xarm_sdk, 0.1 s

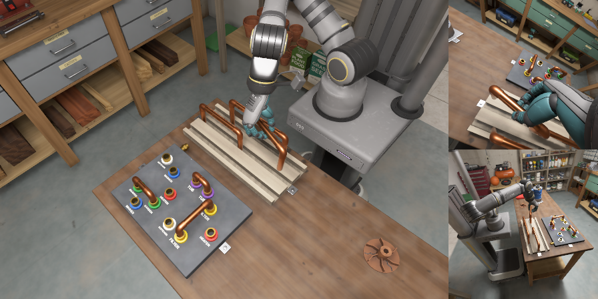R 368 -22 176, -32 28 -91, 91 -18 -37, 10, tips 13 27 105, 16 50 105, 2 49 105. Base. Camera 748 269 768, -37 -45 -81, -71 70 -6
arm.set_servo_cartesian([367.7, -21.9, 176.0, -157.5, -11.3, 74.2])
arm.set_gripper_position(104)
arm.move_thumb(13.0, 27.1, 104.7)
arm.move_index(16.3, 50.1, 105.0)
arm.move_middle(2.3, 48.9, 104.6)
base.move(0.0, 0.0, 0.0)

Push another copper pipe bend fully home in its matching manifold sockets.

arm.set_servo_cartesian([399.6, -43.4, 205.0, -157.6, -11.3, 63.2])
arm.set_gripper_position(0)
arm.move_thumb(14.3, 45.0, 98.2)
arm.move_index(16.4, 39.3, 100.8)
arm.move_middle(3.3, 41.8, 101.6)
